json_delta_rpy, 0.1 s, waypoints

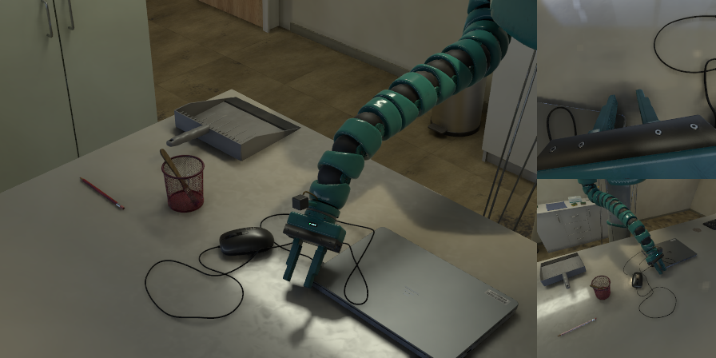R 598 545 25, 34 66 -67, 89 -45 0, 34. Camera 613 1839 1136, 3 -83 -56, -100 -2 -1

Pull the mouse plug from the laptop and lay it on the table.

{"arm": {"position": {"x": -10.1, "y": -8.2, "z": -4.5}, "rotation": {"roll": 0.1, "pitch": 0.2, "yaw": -0.2}}}
